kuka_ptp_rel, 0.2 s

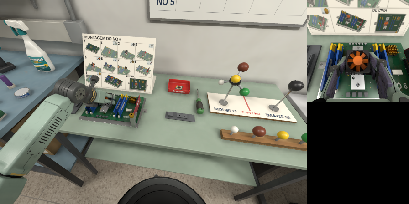R joints -106 81 79 118 100 65 -11, 671 319 60, 64 -1 -77, -1 -100 0, 57. Torso joints 598. Base. Head 9 46. Camera 236 12 529, 69 10 -72, 15 -99 0

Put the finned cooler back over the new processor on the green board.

PTP_REL {A1 0.41, A2 0.17, A3 0.10, A4 -0.35, A5 -0.13, A6 0.25, A7 -0.05}
GRIP(47.9)
